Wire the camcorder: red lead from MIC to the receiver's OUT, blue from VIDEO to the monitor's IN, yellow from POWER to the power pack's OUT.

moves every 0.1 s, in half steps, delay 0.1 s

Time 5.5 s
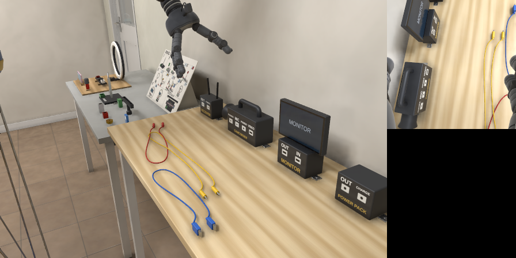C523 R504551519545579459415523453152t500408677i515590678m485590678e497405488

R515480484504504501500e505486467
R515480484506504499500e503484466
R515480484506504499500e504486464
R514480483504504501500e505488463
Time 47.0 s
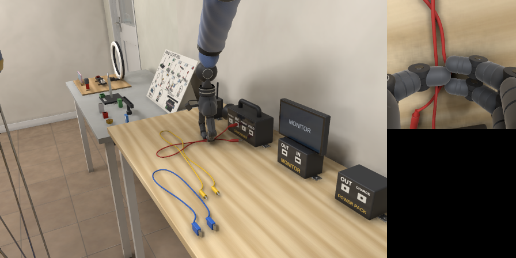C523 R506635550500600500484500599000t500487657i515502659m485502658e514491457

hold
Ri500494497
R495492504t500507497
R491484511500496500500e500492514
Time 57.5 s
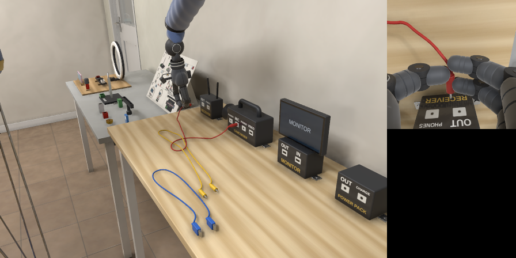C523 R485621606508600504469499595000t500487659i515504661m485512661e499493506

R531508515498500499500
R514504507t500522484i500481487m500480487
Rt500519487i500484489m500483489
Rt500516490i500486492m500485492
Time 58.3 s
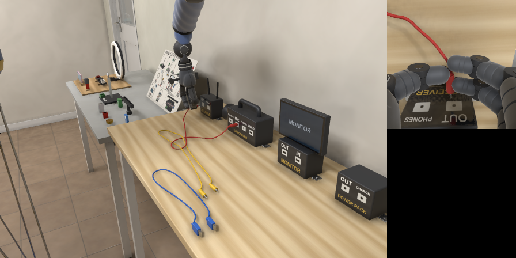C523 R490623610508600503469500595000t500486659i515504661m485512661e497494508

R498496499
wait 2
R504494505499496502500
R509494511499494504500
R509494511
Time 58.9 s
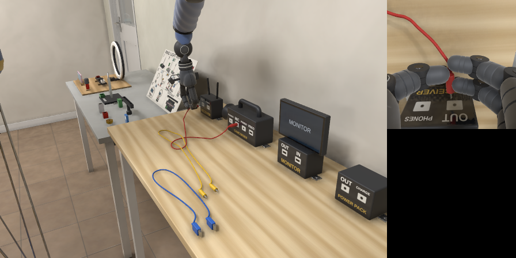C523 R491623610507600502467500594000t500486659i515504661m485512661e496494509

R508496506
R507496504500500500500
R505496503
R502496501
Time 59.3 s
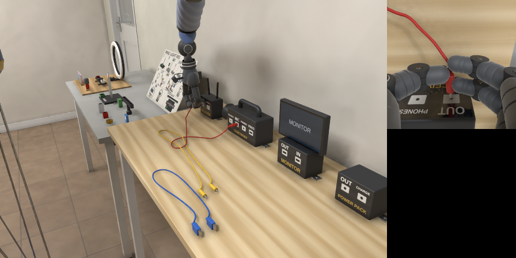C523 R494623612505600502466500594000t500486659i515504661m485512661e496494510

hold
Rt500515491i500488492m500487493
Rt500517489i500486491m500485491
Rt500520487i500483489m500483490
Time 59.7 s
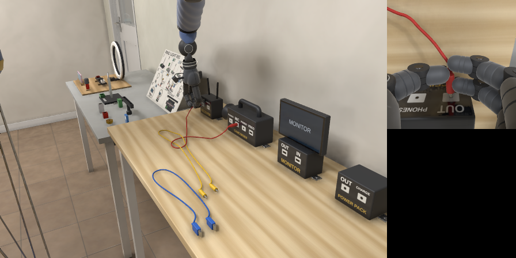C523 R494623612506600502466500594000t500486659i515504661m485512661e496494510

R504496501t500522484i500482487m500481488
R508496503t500524483i500480486m500479487
R511496505
R511498505
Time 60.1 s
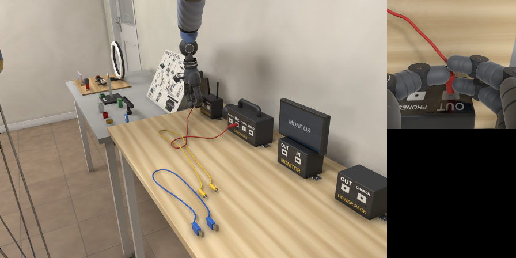C523 R495623613505600502466500594000t500487659i515504661m485512661e495494511

R513496506
R516496505
R511496505
R500496500
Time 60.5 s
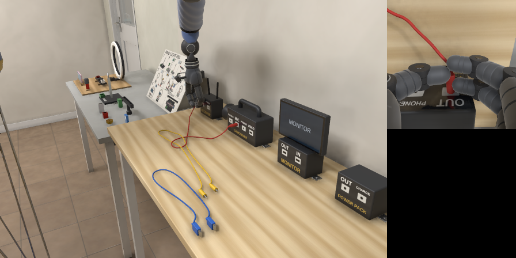C523 R496623613505600502466500594000t500487659i515504661m485512661e495494511

R498496499
R495496497
hold
Rt500523483i500481486
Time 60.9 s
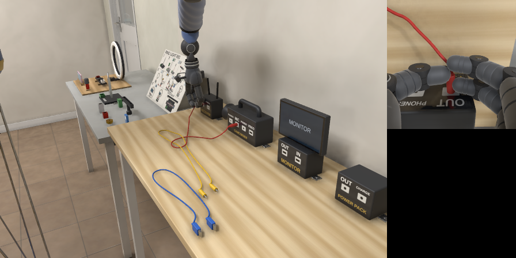C523 R496623613506600502466500594000t500487659i515504661m485512662e495494511

R497498498t500516488i500489490m500485490
Rt500502496i500505496m500498495
Rt500492500i500515499m500507498
Rt500490501i500516500m500508499
R497496501t500490501i500513501m500509500
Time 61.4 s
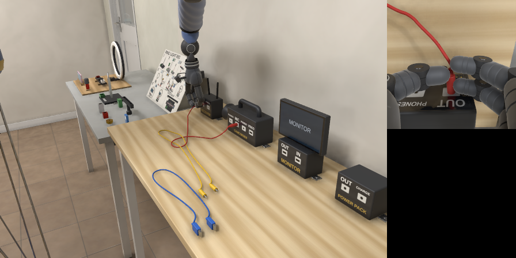C523 R496623613506600502466500594008t500483658i515512659m485515659e495494511

Rt500496500i500506501m500504501
Ri500501500
Rt500501500
Rm500499500
R496496499
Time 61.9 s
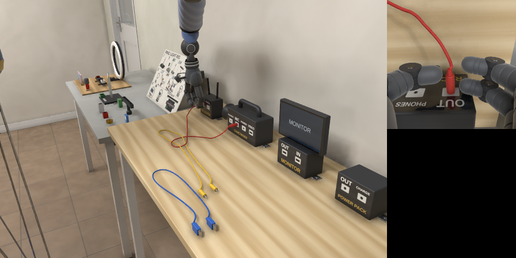C523 R496623613506600502466500594021t500478659i515521660m485521660e495494511

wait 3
R489472495
R479448488t500496500i500504500m500504500e512474489
R457442467503502499500t500487501i500513500m500513500e526472464
R442454443507506497500t500484506i500520511m500521511e536480438
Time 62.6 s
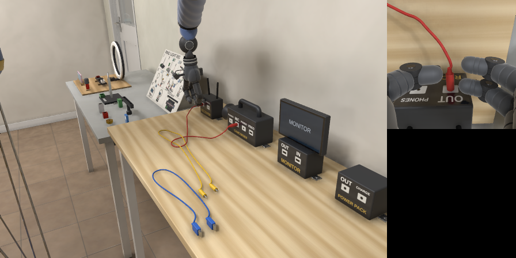C523 R493616612506600503466499594025t500476659i515523660m485522660e499489506

R459472418513512494500t500481515i500523518m500524518e547484407
R487486403522516493500t500484515e553492377
R499494392524520492500t500490510i500508507e551500357
R503494382528524490500e543504348
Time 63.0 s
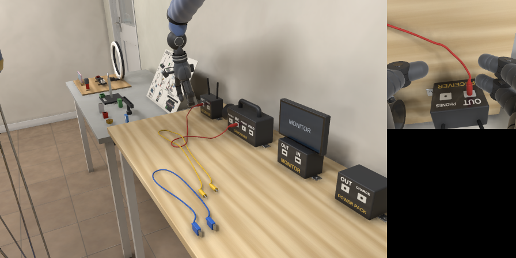C523 R487612594512598514475489596073t500453674i515548677m485548677e510486482

R502494377529526488500
R503494372529526485500t500499500
R503494368527528484500
R503494368523530487500e507498359
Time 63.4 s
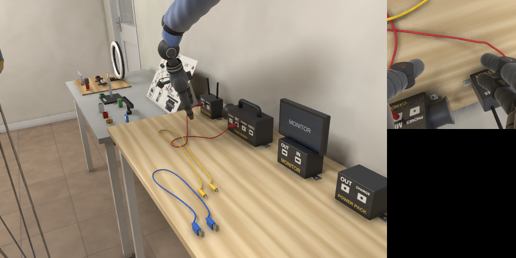C523 R488610568526591531492470595076t500451676i515549678m485549678e515488448

R505494369517530489500
R504496371511530495500
R505498369506532499500
R507498370501530503500e490480407
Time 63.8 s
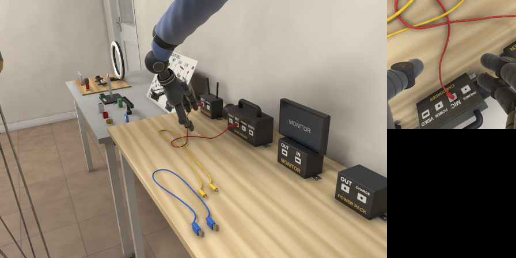C523 R490610540538586534511459591076t500450677i515549678m485549678e515486424

R508496371496530507500e491474412
R507496373495530511500e487468410
R507498373494530513500
R508498371493528514500
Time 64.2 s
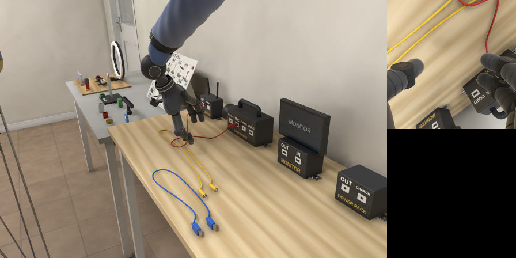C523 R492609512539589524534462586076t500450677i515549678m485549678e512480404

R508500371493528514500
R508500371493530517500
R508502371493530517500
R510504372494530520500
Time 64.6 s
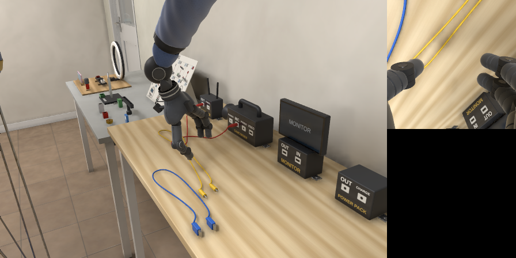C523 R494610484533594512555471578076t500450677i515549678m485549678e505471383

R510506372493530522500
R509506374495530523500
R509506374496530524500e447456410
R509508370496530524500e439460412
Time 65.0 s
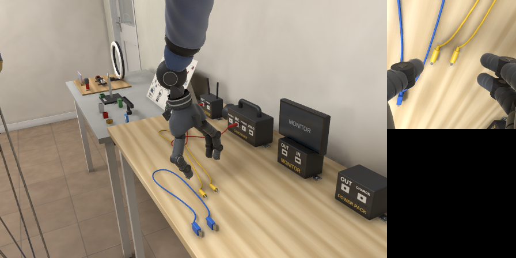C523 R496612456519598503575484564076t500450677i515549678m485549678e494461363

R511510375499528523500e444464425
R509512384500528522500
R506518403501524517500
R503526449
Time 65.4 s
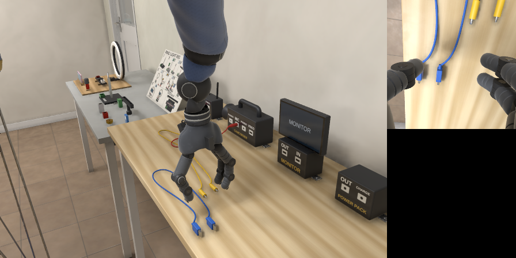C523 R499616430503600500588498547076t500450677i515549678m485549678e484454350

R501528484501504503500
R500518500
hold
hold
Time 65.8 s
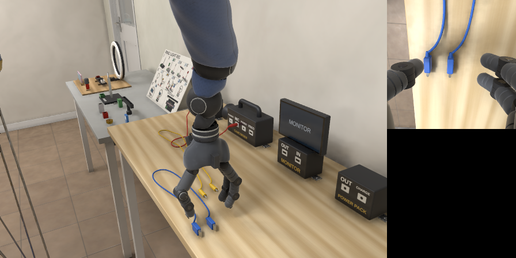C523 R499621426500600500590500543076t500450677i515549678m485549678e485455351

hold
R477496492503500507500
R455498485504500512500
R441500480506500516500
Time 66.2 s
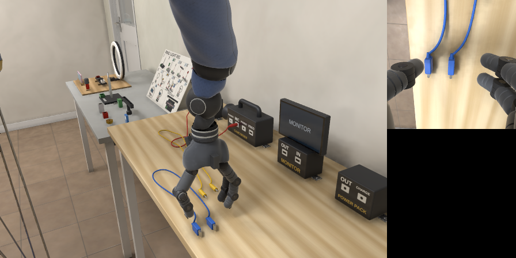C523 R496621425497600501590503543076t500450677i515549678m485549678e484454350

R439502479508500517500
R447500479507500514500e483494482
R456502483507500512500
R474512492504500508500
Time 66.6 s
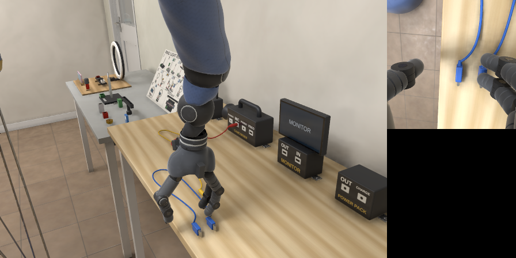C523 R484621421486599506589510544076t500450677i515549678m485549678e480452347

R489524495
R501524503
R502518504
R512508508
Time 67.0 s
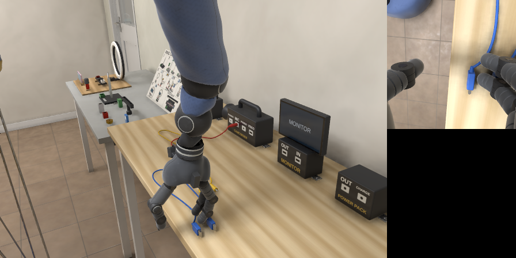C523 R482626420483598507589512544076t500450677i515549678m485549678e483454350

R521502512
R527498513
R524496514
R513484509
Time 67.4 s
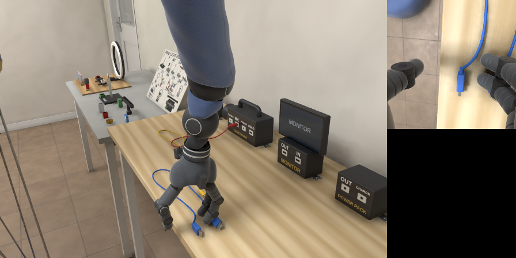C523 R487627422483598507589512544076t500450677i515549678m485549678e485455352

R503472502498500499500
R504464501491500496500
R514466504484498492500
R536478519482496491500
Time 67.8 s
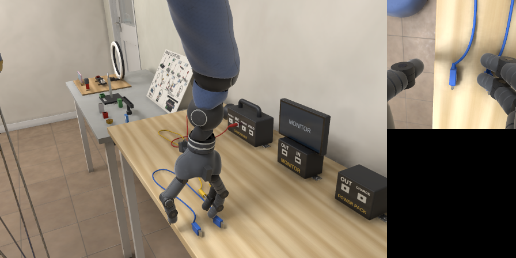C523 R490622423485599503589512544076t500450677i515549678m485549678e484454351

R553492528486498493500
R541496522
R512498508496500499500
hold
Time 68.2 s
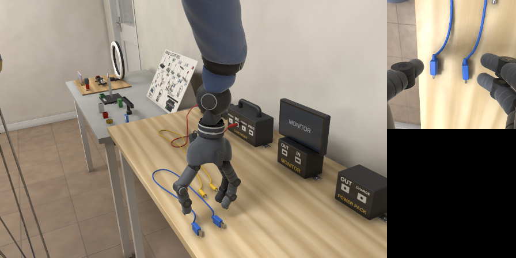C523 R498620427489599495589512544076t500450677i515549678m485549678e489457356

R495496497
hold
hold
R499500502
